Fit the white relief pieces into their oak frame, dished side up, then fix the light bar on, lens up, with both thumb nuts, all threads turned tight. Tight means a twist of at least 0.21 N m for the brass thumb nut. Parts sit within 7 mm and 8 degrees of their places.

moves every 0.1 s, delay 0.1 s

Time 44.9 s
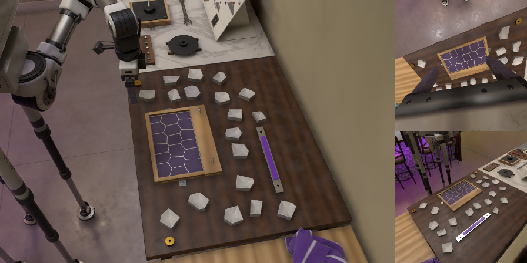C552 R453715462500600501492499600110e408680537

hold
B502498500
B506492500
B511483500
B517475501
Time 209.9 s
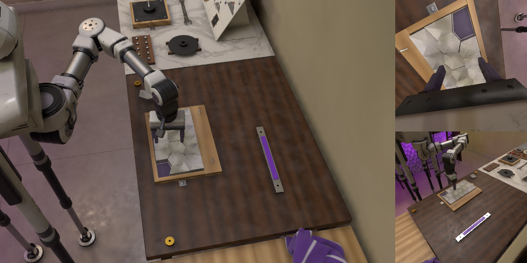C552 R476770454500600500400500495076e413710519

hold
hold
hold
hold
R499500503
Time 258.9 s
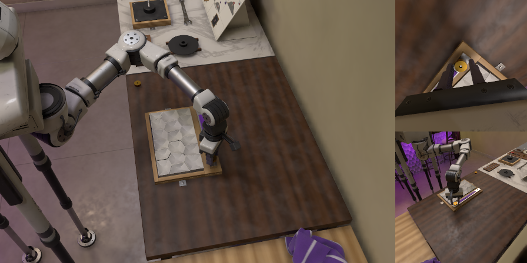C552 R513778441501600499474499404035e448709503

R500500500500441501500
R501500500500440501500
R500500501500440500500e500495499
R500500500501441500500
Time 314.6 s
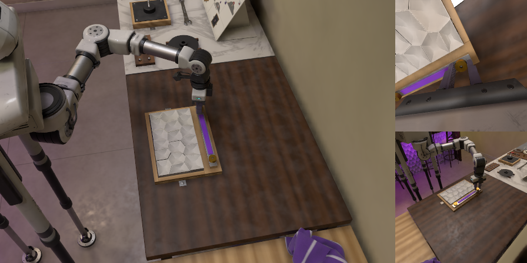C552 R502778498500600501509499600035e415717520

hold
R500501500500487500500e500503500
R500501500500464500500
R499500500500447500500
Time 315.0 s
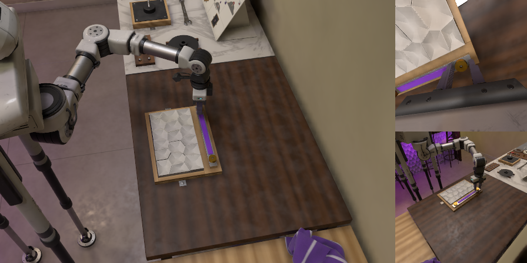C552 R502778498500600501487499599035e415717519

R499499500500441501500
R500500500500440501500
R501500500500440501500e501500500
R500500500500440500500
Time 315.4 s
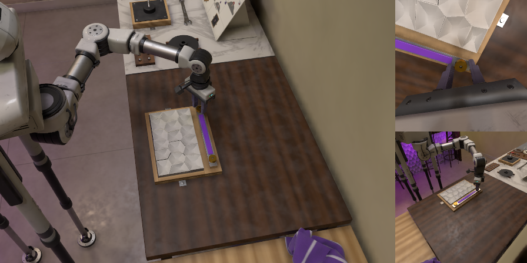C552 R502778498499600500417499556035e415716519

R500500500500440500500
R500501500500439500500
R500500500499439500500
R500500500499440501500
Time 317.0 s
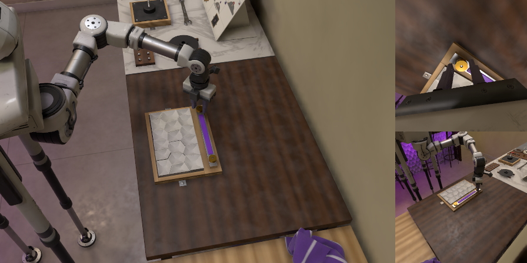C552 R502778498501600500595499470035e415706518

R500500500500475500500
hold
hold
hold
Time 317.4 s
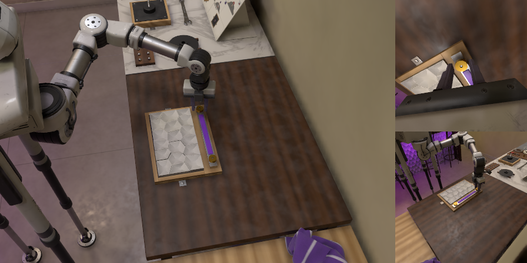C552 R502778498501600500600499492035e415706518

R500500500500501500492
hold
R500500500500500500500
hold
R500500500500500500492
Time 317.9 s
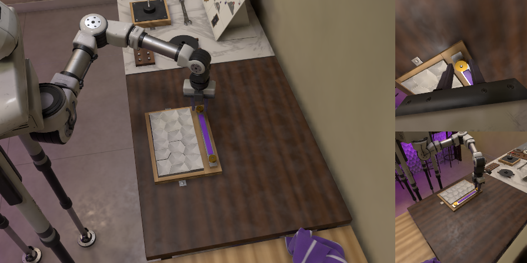C552 R502778498501600500600499491027e415706518

hold
R499500500500500500492
hold
R499500500500513500500
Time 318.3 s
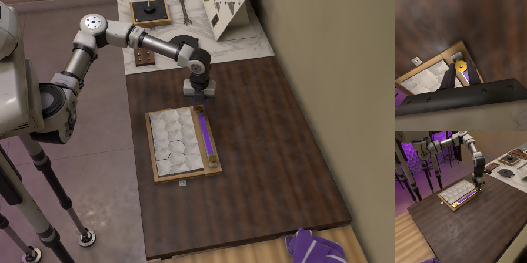C552 R502778498501600500600499491026e415706518

R499500500500537500500
R499500500500555500500
R499500501500562499500
R499500501500563499500
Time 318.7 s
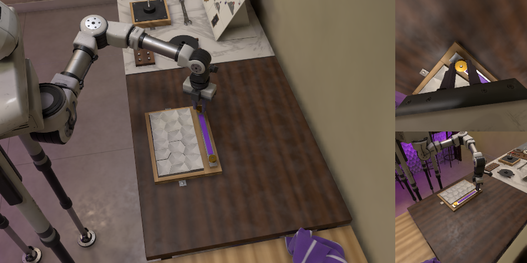C552 R502778498501600500581500441025e415708518

R500500501500563499500
R500500501500563499500
R500500501500563499500
R500500501500562499500
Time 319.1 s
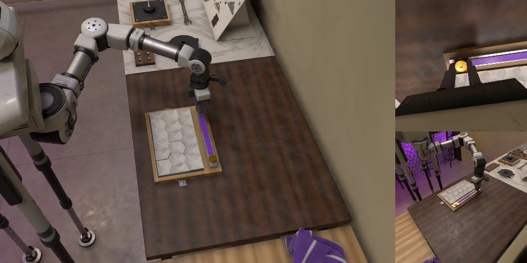C552 R502778498500600500505500400025e414711519

R500500501500562499500
R500500501500562499500
R501500501500562499500
R501500501500563499500
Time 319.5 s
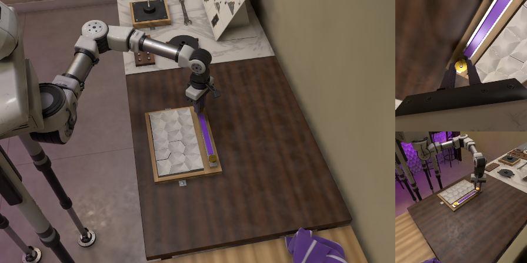C552 R502778498500600499426499433025e415713519

R501500501500563499500
R501500501500557499500
R501500501500547499500
R501500501500540499500
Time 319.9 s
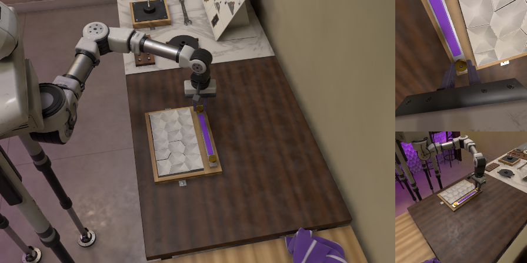C552 R502778498499600499400499510025e415715519

R501500501500538499500
R501500500500538499500
R501500500500538499500
R500500499500538499500
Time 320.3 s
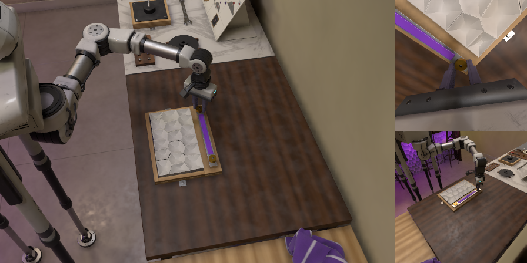C552 R502778498499600500419500558028e415716519

R500500499500538499500
R500500499500530500500
R500500500500515500500
R500500500500504500500
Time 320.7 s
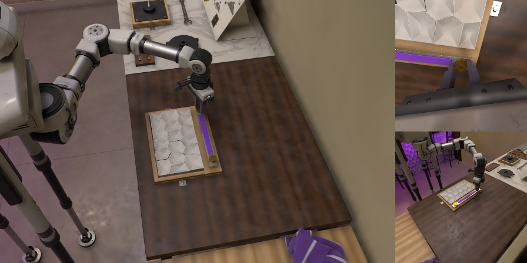C552 R502778498499600500453500588026e415717519

hold
hold
R500500500500500500516
hold
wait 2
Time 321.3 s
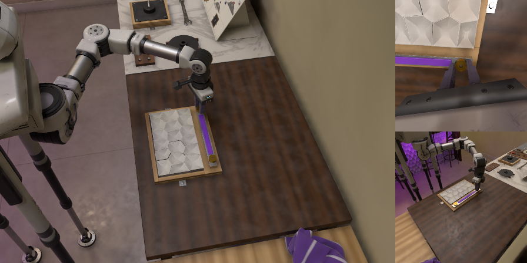C552 R502778498499600500454500589034e415717519

hold
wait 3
R500493500
R500484500
R500471502
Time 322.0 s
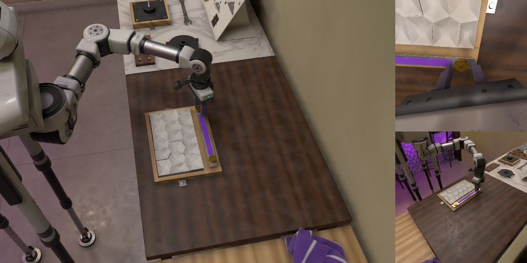C552 R502777498499600500454500589042e415715519

R499463507
R497456517
R494455528
R492459539
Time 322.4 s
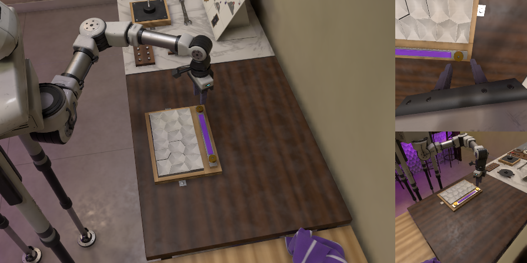C552 R501761503500600500454500589042e412707519

R491466546
R492478544
R493490537
R495497523
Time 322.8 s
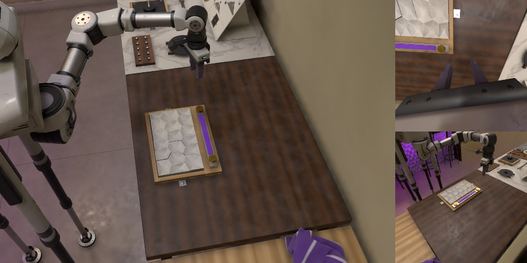C552 R498749520499600499454500589042e409703519

R498500512501500500500
R499500505
hold
R500500500
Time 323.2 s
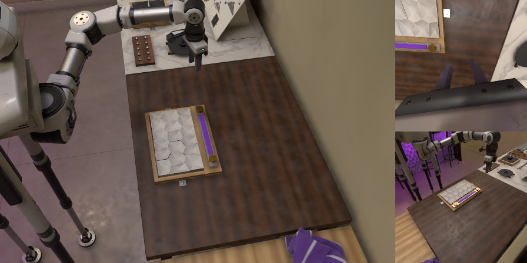C552 R497748525499600500454500589042e408703519

hold
hold
hold
hold
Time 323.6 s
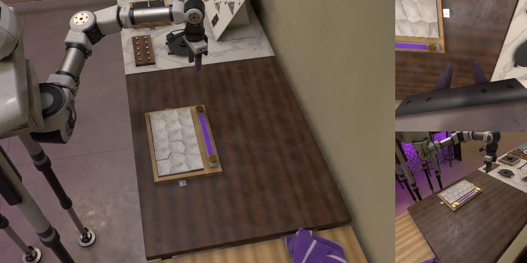C552 R497748525499600500454499589042e408703519

hold
hold
hold
hold
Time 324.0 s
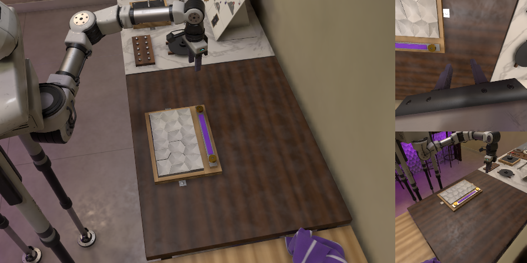C552 R497748525499600500454499589042e408703519

done
